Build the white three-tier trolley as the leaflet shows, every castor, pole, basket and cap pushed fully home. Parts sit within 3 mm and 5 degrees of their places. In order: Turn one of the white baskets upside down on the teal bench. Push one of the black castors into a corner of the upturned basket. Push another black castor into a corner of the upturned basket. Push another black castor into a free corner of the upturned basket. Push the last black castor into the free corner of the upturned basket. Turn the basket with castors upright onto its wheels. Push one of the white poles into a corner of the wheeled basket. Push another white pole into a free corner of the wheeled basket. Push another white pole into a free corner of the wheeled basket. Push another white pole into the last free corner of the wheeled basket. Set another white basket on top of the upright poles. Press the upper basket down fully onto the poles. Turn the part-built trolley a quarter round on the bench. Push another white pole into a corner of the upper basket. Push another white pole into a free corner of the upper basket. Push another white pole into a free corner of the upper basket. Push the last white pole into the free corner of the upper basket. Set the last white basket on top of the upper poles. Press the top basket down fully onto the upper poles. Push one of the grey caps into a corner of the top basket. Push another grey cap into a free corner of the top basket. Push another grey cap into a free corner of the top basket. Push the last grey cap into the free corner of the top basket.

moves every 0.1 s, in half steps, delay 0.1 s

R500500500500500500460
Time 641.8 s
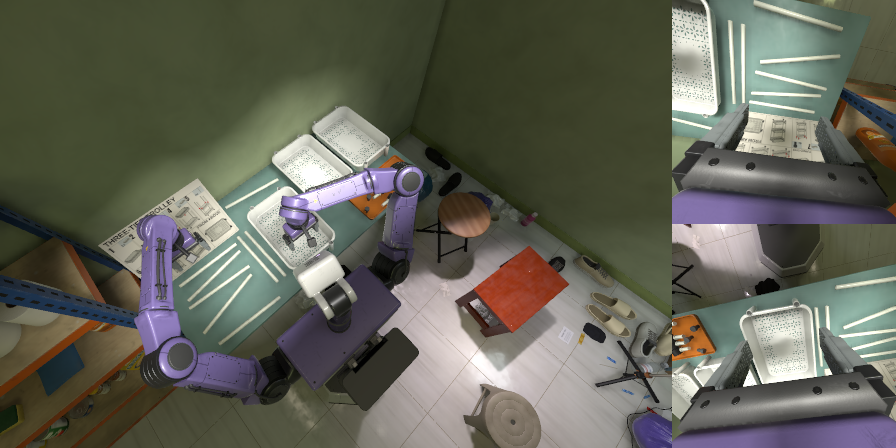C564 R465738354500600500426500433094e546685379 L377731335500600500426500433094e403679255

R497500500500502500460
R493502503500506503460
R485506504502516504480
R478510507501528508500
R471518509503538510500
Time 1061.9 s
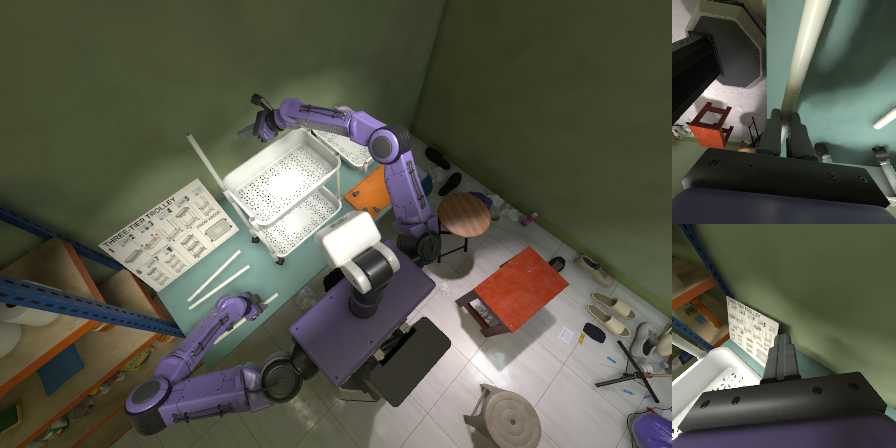C564 R413694431411545503504500600000e530652384 L421798309526594522436500577013e391694233

hold
B499500499
B491500494
B476500484
B459501473
R516490492 L508496496 B447502465
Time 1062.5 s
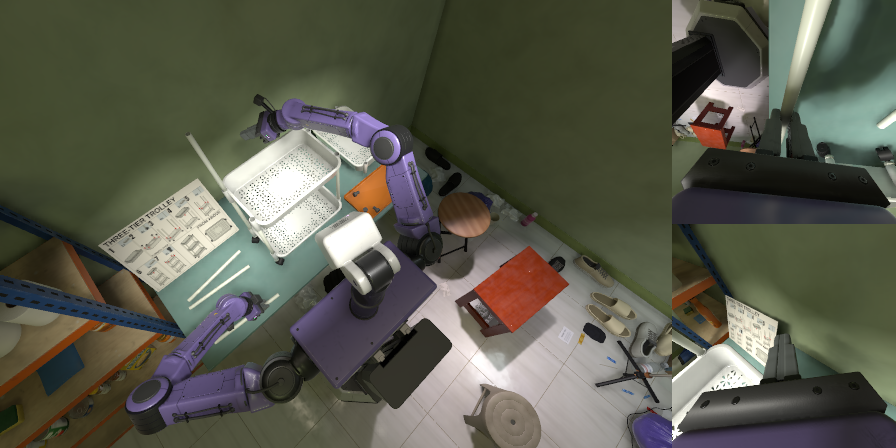C564 R416695431411546504505500600000e534652381 L423798308527594521438501578013e393694232

L511494495 B443502463
B447502467
B459501474
L492504504 B475500484
R484510508 B495500492
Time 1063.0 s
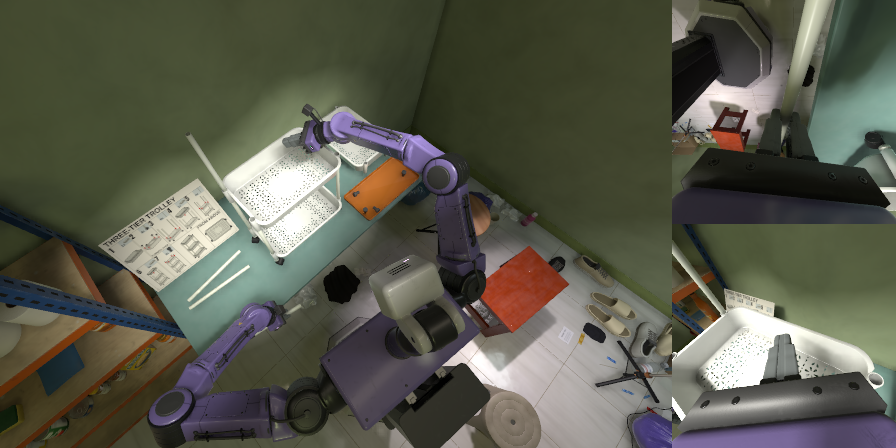C564 R454693420412545515517499599000e563652359 L446797299528594519447499585013e404694228

L493504503 B516500488
B535499476
R496508512 L497504508 B547499464
B552498461
R503506510 B548499465
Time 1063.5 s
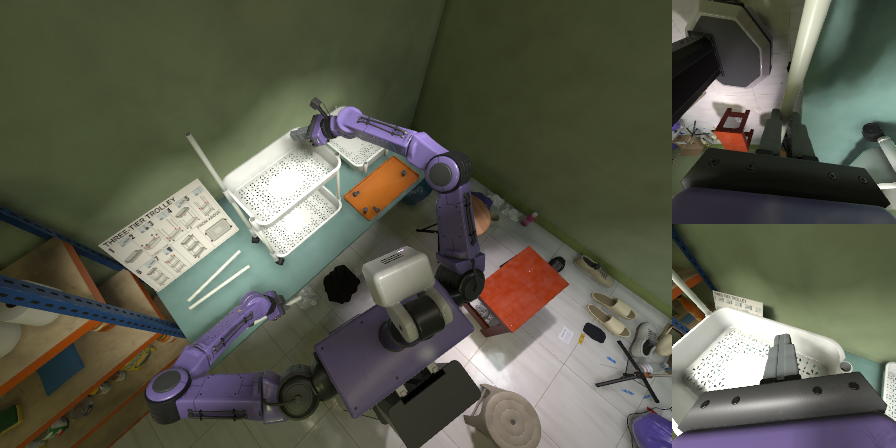C564 R458693433413545521523499597000e564652364 L443797312530594517453500588013e398694244

L503498500 B536499473
B519500486
R503488482
hold
L500496493
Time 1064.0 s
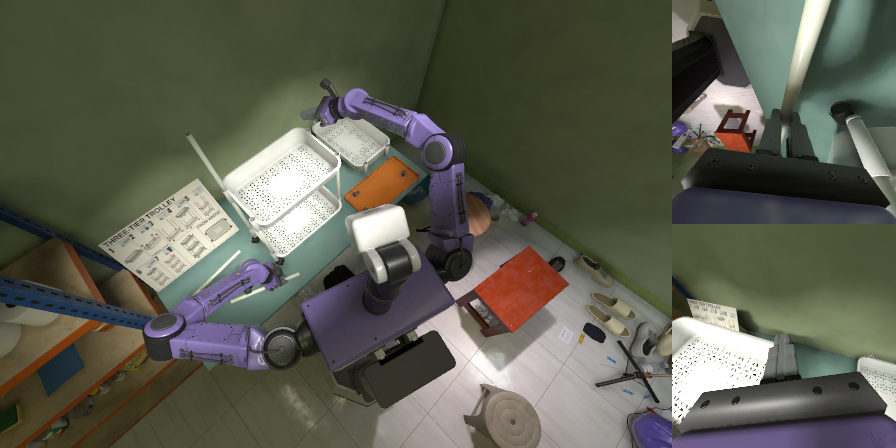C564 R465695454415545527530500595000e565652375 L440798333532594513460501592013e390694268

hold
hold
hold
L501500498
R502496494
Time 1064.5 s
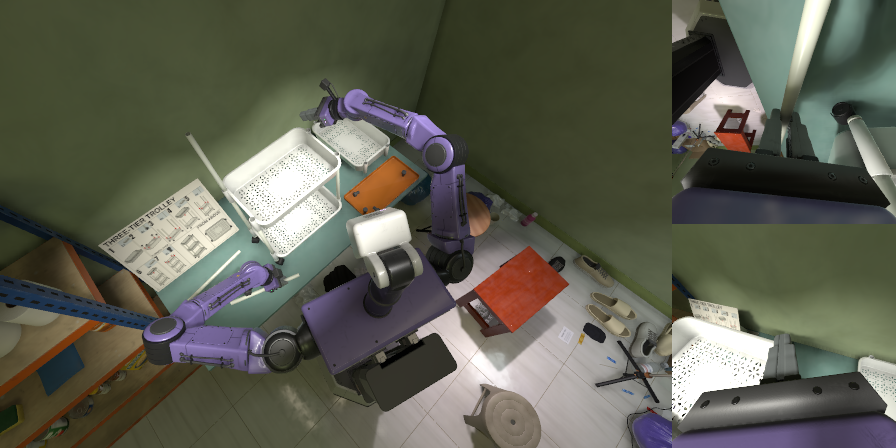C564 R464695453415545527530500595000e565652375 L440798332532594514460500592013e390694267

hold
hold
hold
R506502502 L507488500498500503500
R516502499 L516472499498500506500
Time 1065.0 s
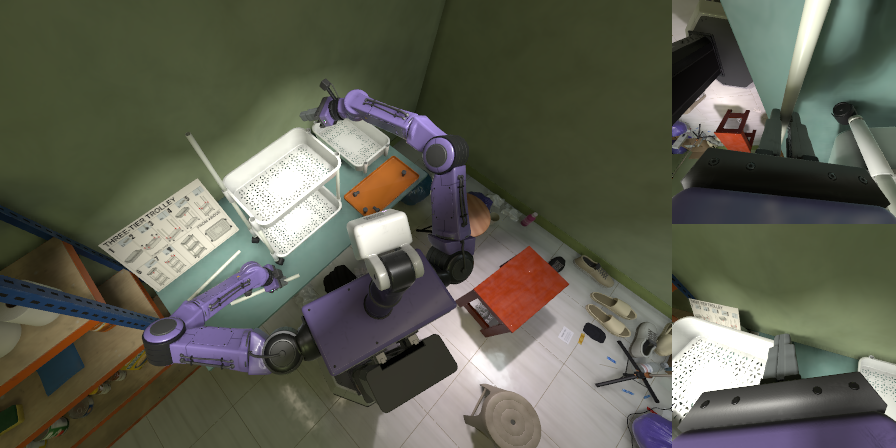C564 R464694452415545527530500595000e565652375 L440798332531594514460500592013e390694267

R530510496499496502500 L533444499495500514500
R542520496496492502500 L545418502491500520500
R554532496495488504500 L559396507488500528500e517426559
R559542495494486505500 L564380513485500531500e531408578
R563548493494484505500 L567374520483500535500e545394596
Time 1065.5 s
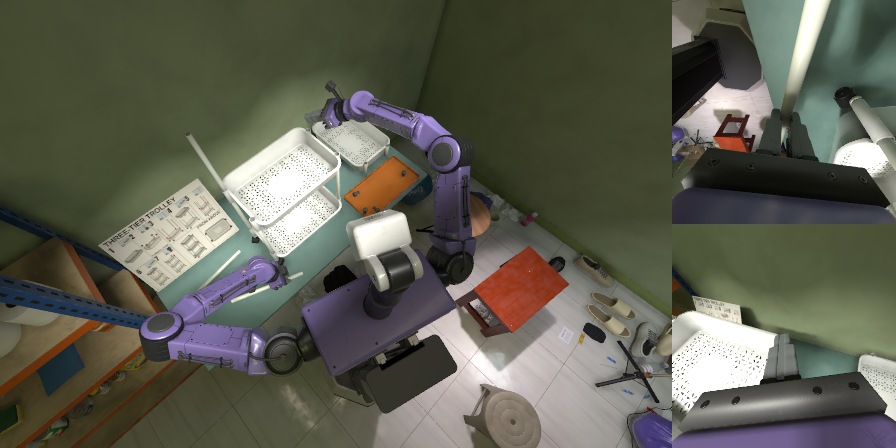C564 R469696451414545524528501596000e570653376 L445787332523597511460500591013e391687271

R563550491494484505500 L566368524485500536500e565382602
R560552488492484504500 L562368529483500537500e582376602
R560554488493486503500 L561368535483502537500e595380594
R555554488493488503500 L557374538483508537500
R551552490496490502500 L553380540485514536500
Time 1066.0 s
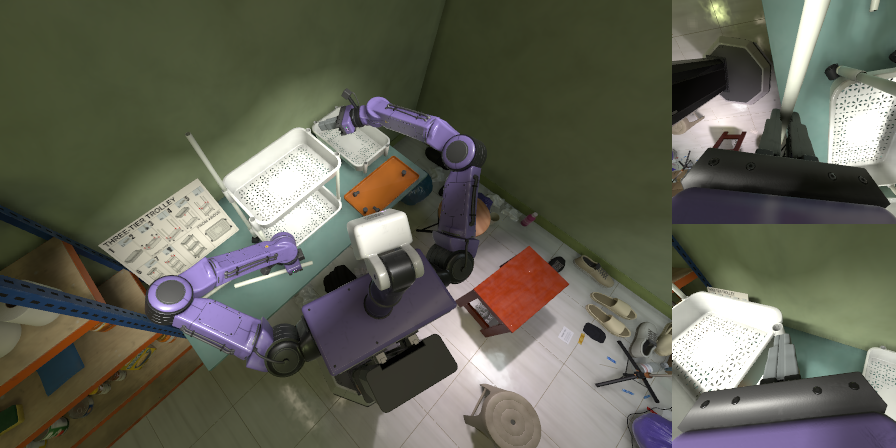C564 R481706450411543514518506598000e581658380 L457763337500600501460499591013e402666289

R546544491496490502500 L546392539487524535500
R541540490 L540402540490532535500
R536538491497494500500 L533412540492538536500e589448541
R533536491 L529418542495540535500
R531536490499496502500 L525420544496542534500
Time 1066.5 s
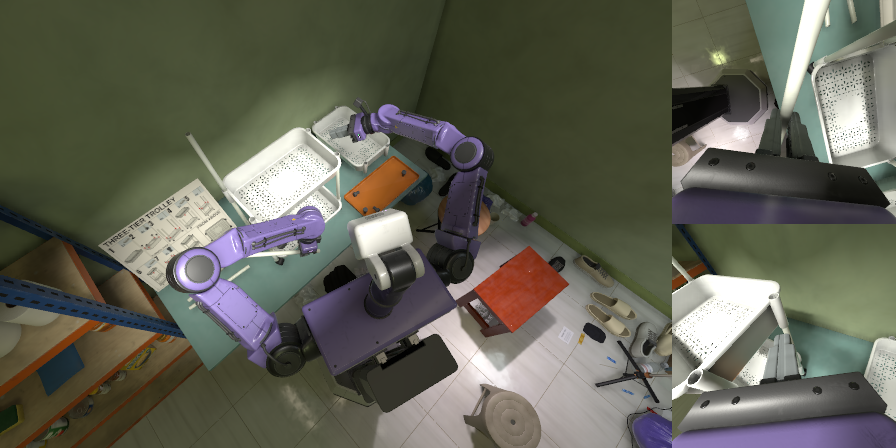C564 R490714448410542508513509599000e587663381 L465743345477597495474498596013e421650299

R531536490 L525422547499542533500
R533536491 L524422549500542534500
R533534491 L525422552503544534500
R531536490 L524422556503544534500e559478510
R531536490 L523422558504544532500e550484509
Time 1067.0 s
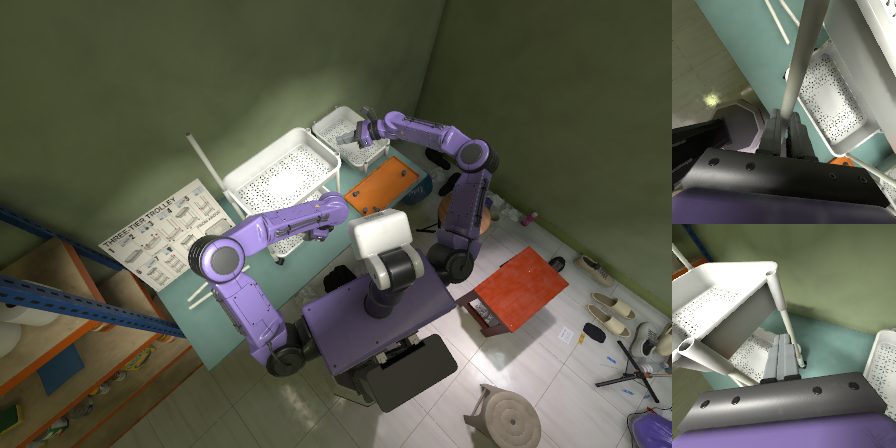C564 R496721447409541506511509599000e592666381 L470728354456590503501497600013e436643303

R530538492 L522422562507544532500
R530540492501502498500 L520422565508544530500
R531540490501504498500 L522422569511546530500
R532540489 L523422572512546528500
R532540489501506498500 L524422573513546526500e513504509
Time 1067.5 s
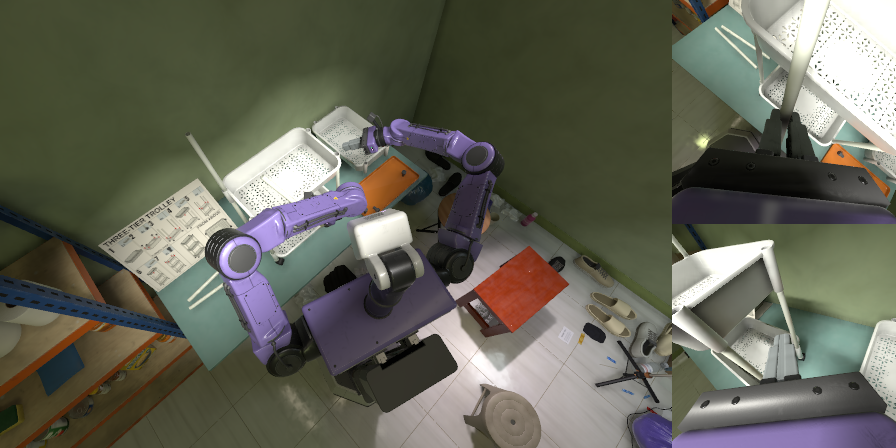C564 R502728445409542507512509599000e597669381 L474714365442579521530497595013e444641305

R531540490501506498500 L522422577514546525500e504508512
R531542490504506498500 L521424581514546525500e494514515
R531542490504508498500 L521426585515548523500e487518518
R532544489505508496500 L520428590517548522500e482524522
R534544487502510497500 L520430593518550520500e474530523
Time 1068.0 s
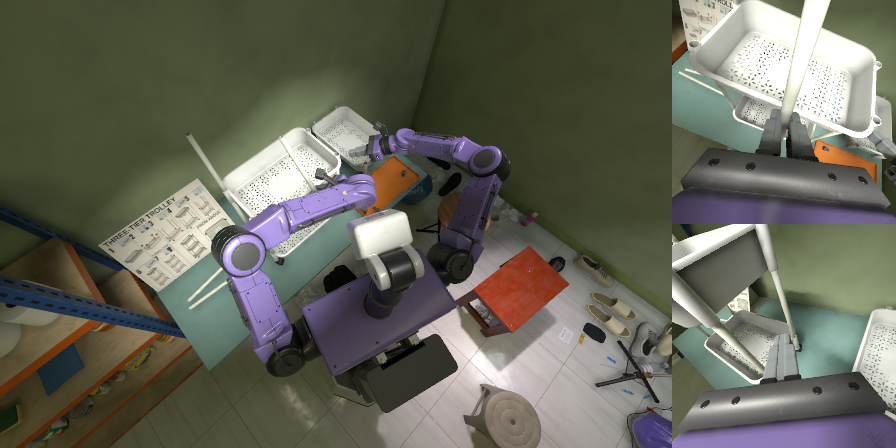C564 R508736443410542511516507599000e603672380 L478700380440566545558497582013e446642307

R532544486505510496500 L520432597519550518500e469536527
R532546486505510496500 L517434600517550517500e465542529
R532548486505510496500 L516438606518550515500e461548531
R532550486505512496500 L513442610518552513500e461552531
R532550486505512496500 L513452614519552511500e461556531
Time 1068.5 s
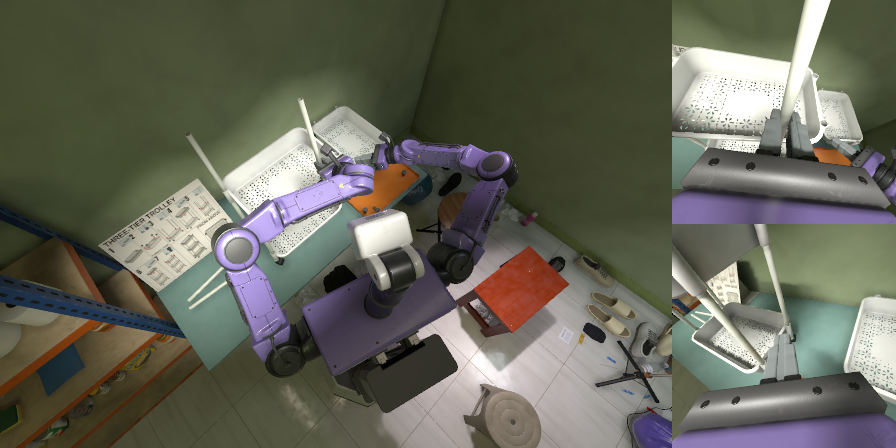C564 R514744441412544518522504598000e609676377 L482687398451554569581498559013e441648312

R530550485505512496500 L510460617519552511500e462558530
R532550483505510496500 L506470619519554508500e463562528
R530552482502508497500 L501482623519554508500e466564527
R529552479501506498500 L495498621518554505500e466566525
R528554478 L492514619517554504500e468570524
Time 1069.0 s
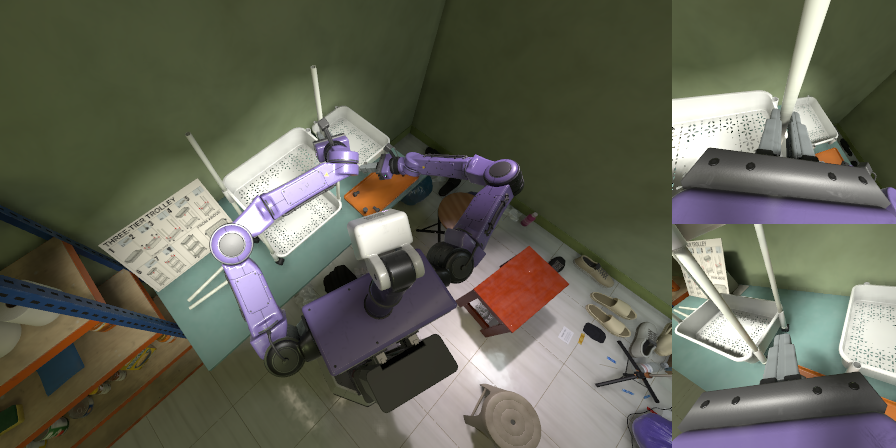C564 R520754438414545526529500596000e616682375 L484679420474543586595499530013e435659318

R526550477 L487530608515548503500e474568523
R522548476 L485540594510542502500e481564521
R517536480 L484540572509530501500
R513528485 L487534550
hold
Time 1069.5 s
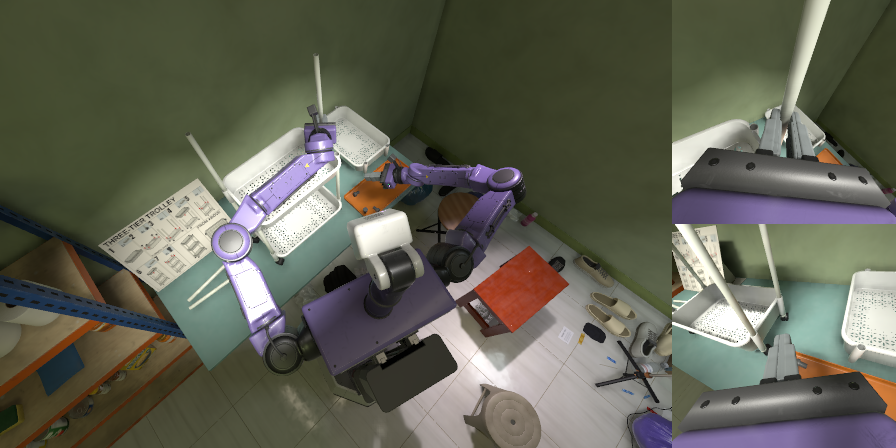C564 R524763434415545527531500595000e620688372 L482684440499536593600500501013e431671322

L496512512
hold
hold
hold
hold
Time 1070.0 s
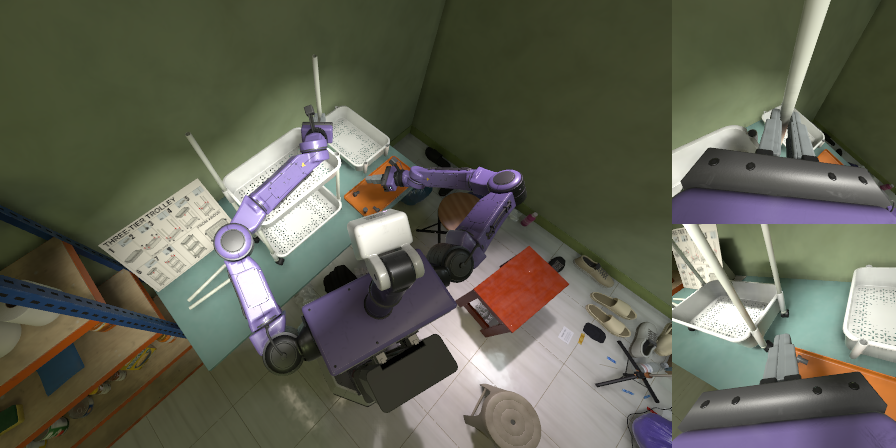C564 R525765433415545527530500595000e621690372 L481687443503534594600500497013e431673323

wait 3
R498500499 L500498497
hold
hold
L498500499
hold
hold
L485502507
L471504516
L452508527
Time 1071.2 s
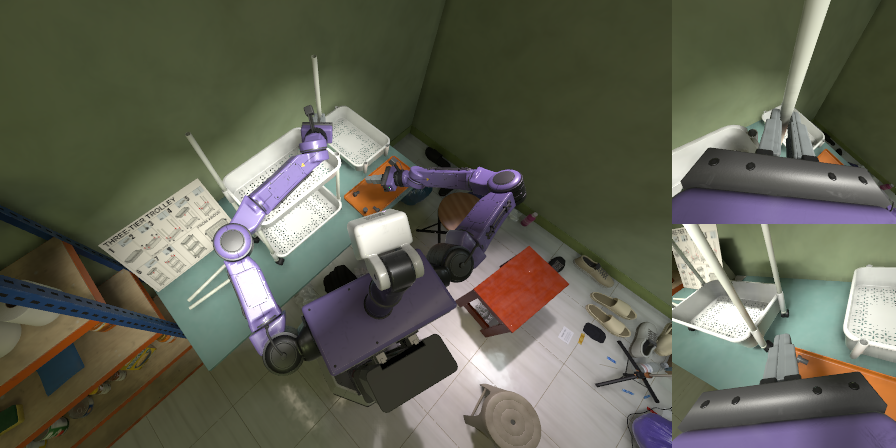C564 R525765433415545527530500595000e621690372 L481687443503534594600500497013e431673323

L439510535e492516501
L437512534e490520503
L446512528e492520504
L465510519
L480508511
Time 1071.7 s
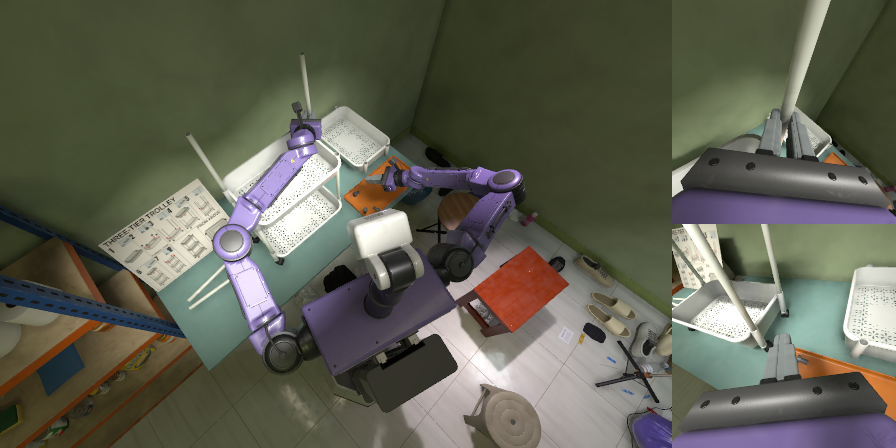C564 R525765433415545527530500595000e621690372 L471689449503534594600500497013e429676324

L489510505
L496516502
L497520500
L500524500
L498522499
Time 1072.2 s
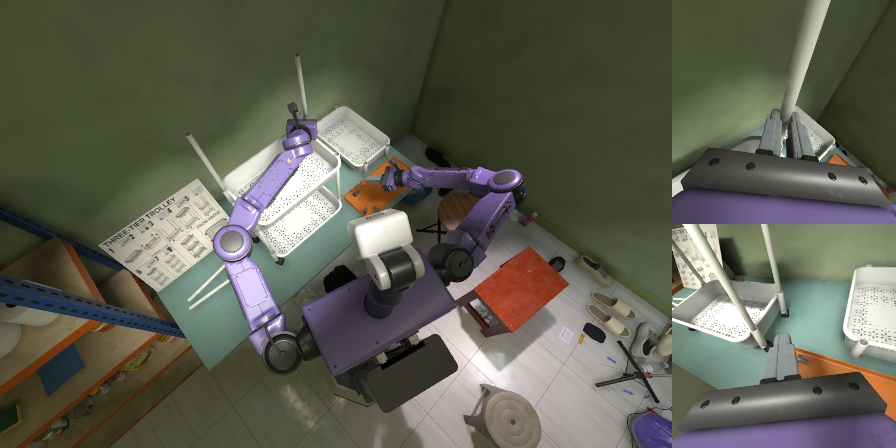C564 R525765433415545527530500595000e621690372 L468691450503534594600500497013e429677324

L500520500
L498520499
L498520503
hold
hold
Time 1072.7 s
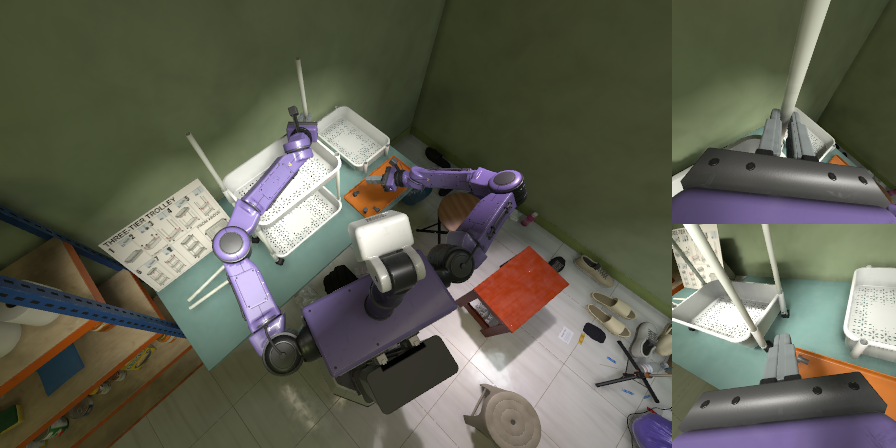C564 R525765432415545527530500595000e621690372 L468692450503532595600500497013e428678324

hold
L498510503
L499498504
L498488503
L498480503
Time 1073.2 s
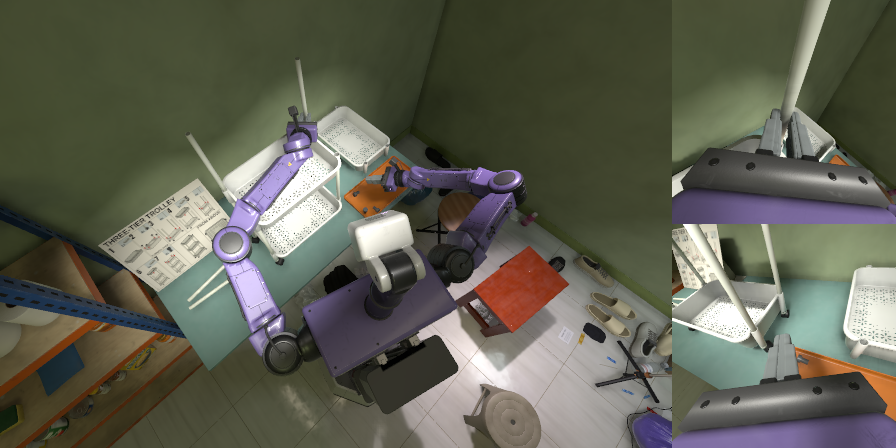C564 R525765432415545527530500595000e621690372 L468692450503532595600500497013e428678324

L499478502
hold
hold
hold
hold
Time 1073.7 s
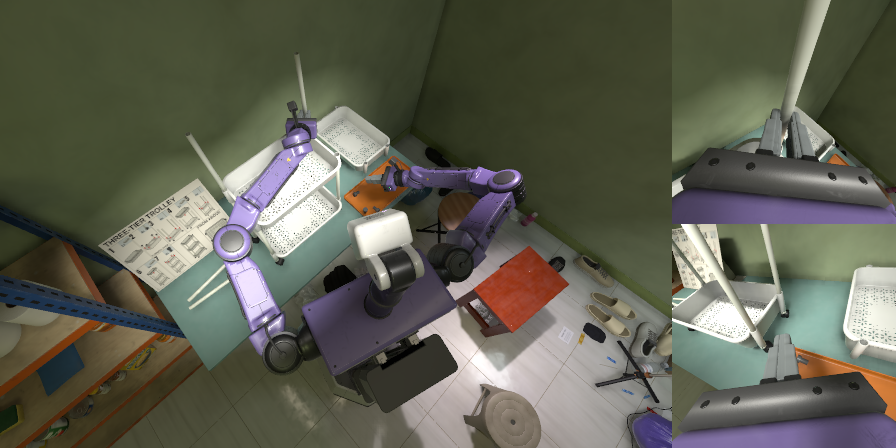C564 R525765433415545527530500595000e621690372 L468689450503534594600500497013e429676324

hold
hold
hold
L501502498
L500506500e497510500
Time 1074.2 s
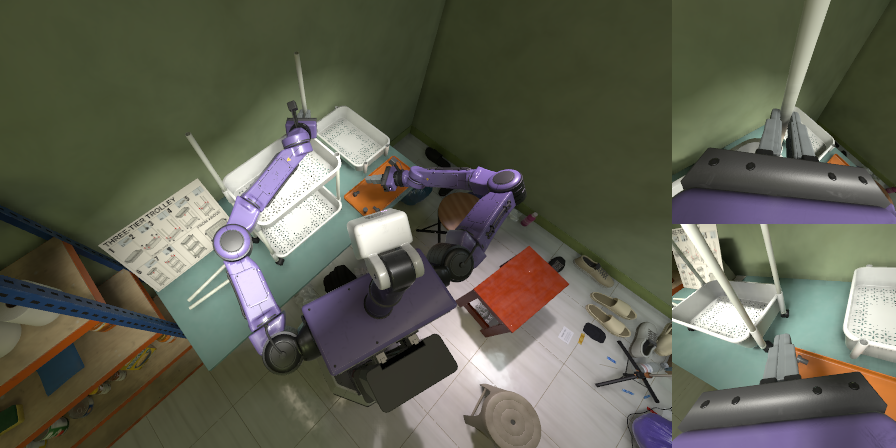C564 R525765433415545527530500595000e621690372 L468689450503534594600500497013e429676324

L500508500
L500510500
L500510500
L500512500
L500514500
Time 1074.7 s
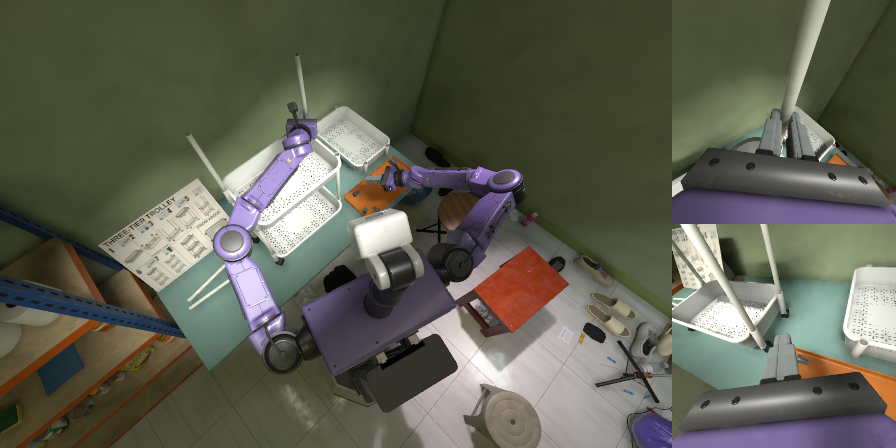C564 R525765433415545527530500595000e621690372 L468690450503534594600500497013e429677324

L500518500
L500518500
L498516499
hold
L499516502496500499500
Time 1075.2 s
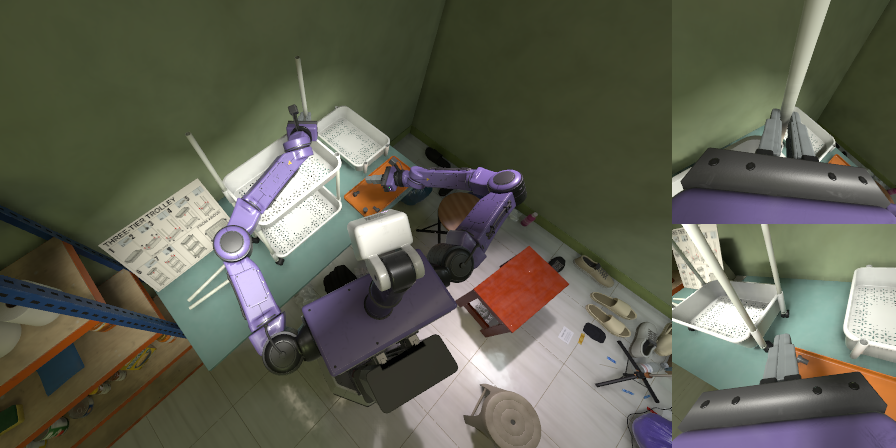C564 R525765433415545527530500595000e621690372 L469692450503533595600500497013e429678324

L498516503
hold
hold
L498506503
L498496503
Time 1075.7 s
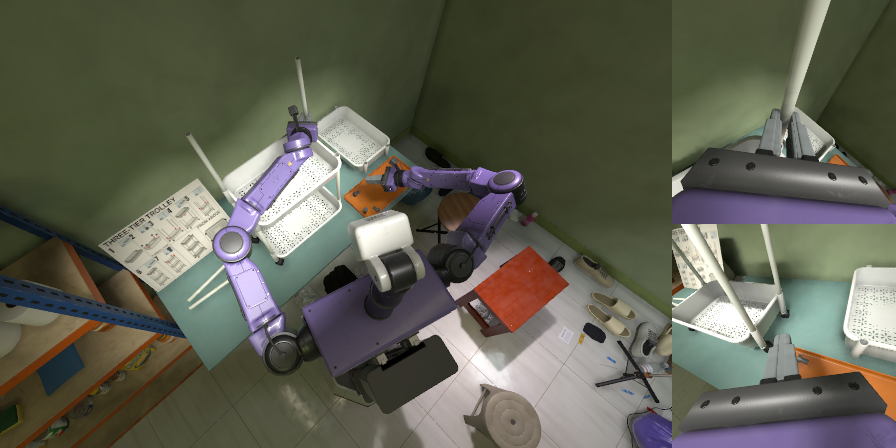C564 R525765432415545527530500595000e621690372 L469692450503532595600500497013e428678324

L498486503
L498476503
hold
L501482498
hold
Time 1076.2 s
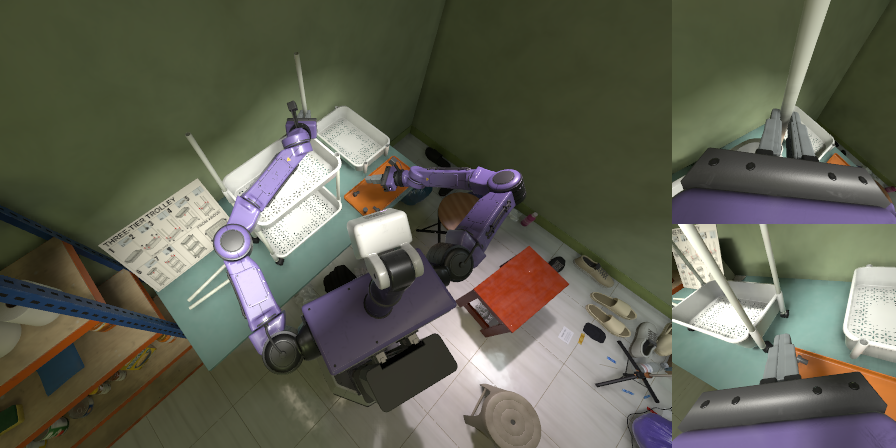C564 R525765433415545527530500595000e621690372 L468689451503535594600500497013e429676324

hold
hold
hold
hold
hold
L511496491e497504500
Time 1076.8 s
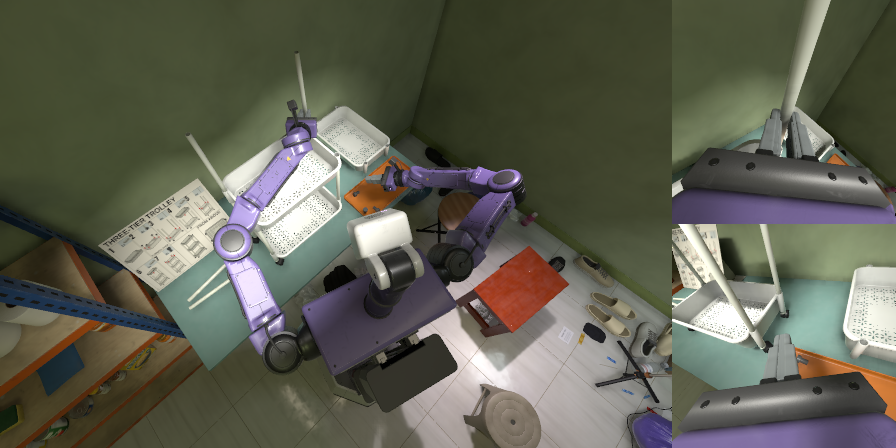C564 R525765433415545527530500595000e621690372 L468689451503534594600500497013e430676324

L527494482
L547492472
L563488463
L564488462
L556490466
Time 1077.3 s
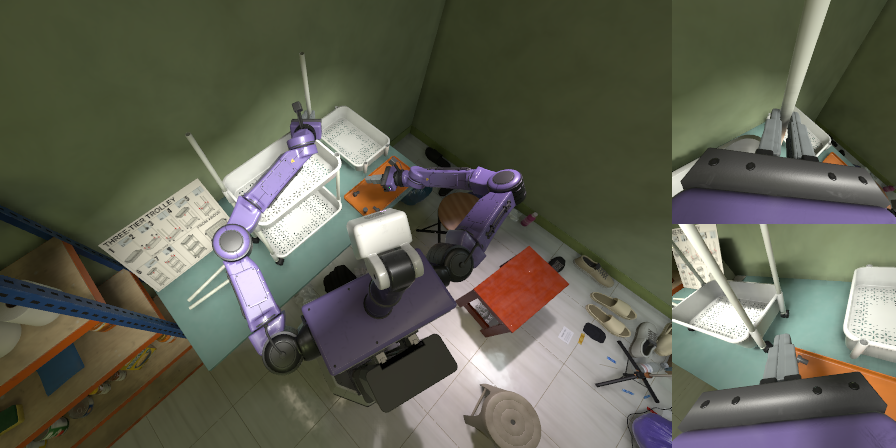C564 R525765433415545527530500595000e621690372 L472688448503534594600500497013e429675323

L538494478
hold
hold
L501500498
hold
